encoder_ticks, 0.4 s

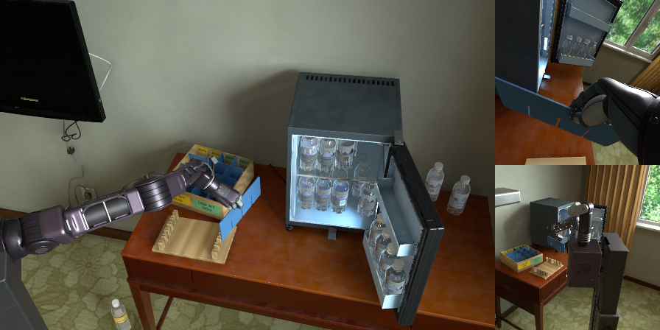R joints 22 101 -58 71 63 -70 141, 208 -746 213, 15 -34 -93, -82 -57 7, 0, tips 12 32 104, 20 43 106, 5 44 105, -9 36 47, -18 35 43. Torso joints 697. Base. Camera -939 -445 1425, 72 -21 -66, -31 -95 -3
2304,3196,1386,2860,2768,1257,3656,0,12,32,104,20,43,106,5,44,105,-9,36,47,-18,35,43,697,0,0,2048

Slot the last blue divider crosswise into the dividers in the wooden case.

2304,3197,1386,2861,2767,1257,3657,0,14,44,100,18,35,103,4,39,103,-9,36,47,-18,36,43,697,109,12,2148
